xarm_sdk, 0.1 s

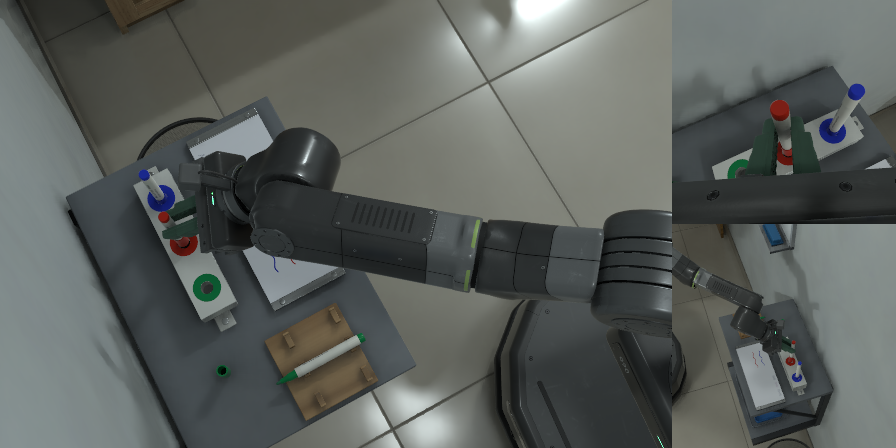R 703 -450 136, 71 -18 -68, -25 -97 0, 11. Base. Camera 614 -147 1181, -9 -21 -97, -93 37 0
arm.set_servo_cartesian([703.4, -450.0, 136.5, -179.9, -46.8, -14.5])
arm.set_gripper_position(89)
base.move(0.0, 0.0, 0.0)

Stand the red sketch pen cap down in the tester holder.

arm.set_servo_cartesian([703.7, -449.6, 134.3, -179.9, -46.8, -14.5])
arm.set_gripper_position(4)
